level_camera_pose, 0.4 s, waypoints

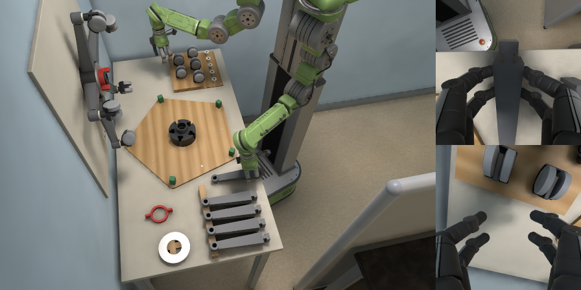R -276 1156 1350, 0 100 0, 53 0 -85, 61, tips 19 -38 146, 18 39 146, -18 39 146, -18 -38 146. L 149 1242 714, 17 99 3, 16 0 -99, 33, tips 18 24 146, 18 -25 147, -18 -23 146, -18 23 146. Base. Camera 1259, 1 82 57, 100 -1 0
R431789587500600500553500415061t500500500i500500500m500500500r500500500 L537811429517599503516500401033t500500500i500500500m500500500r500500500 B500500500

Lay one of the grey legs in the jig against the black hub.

R431789588500600500553500415060 L531800430516599502516500401018t500457473i500557456m500555457r500446459
